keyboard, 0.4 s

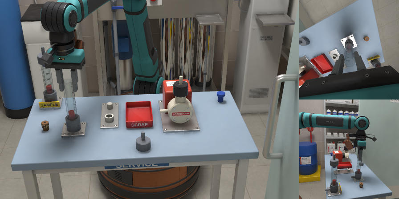R -259 587 1091, 0 100 0, -99 0 13, 31. Camera 1610, -1 50 86, 100 2 0

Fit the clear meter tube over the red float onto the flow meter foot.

> f1 s1 q23 z10
